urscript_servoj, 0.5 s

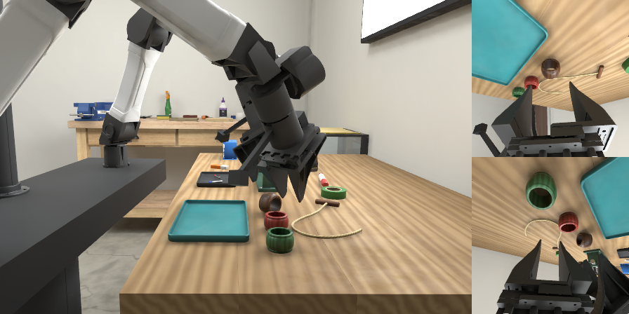R joints 29 36 85 26 78 -17, 502 -31 79, 38 45 -81, -76 65 1, 34. L joints 24 24 98 31 82 -14, 458 106 85, 36 -31 -88, 65 76 0, 71. Camera 440 -658 242, -6 99 -16, 100 6 1
servoj([0.4995, 0.6205, 1.4755, 0.4524, 1.3545, -0.2955]) # right
rq_move(140) # right
servoj([0.4260, 0.4250, 1.7035, 0.5344, 1.4348, -0.2470]) # left
rq_move(14) # left

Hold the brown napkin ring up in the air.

servoj([0.4198, 0.5220, 1.7289, 0.4277, 1.3964, -0.3466]) # left
rq_move(37) # left
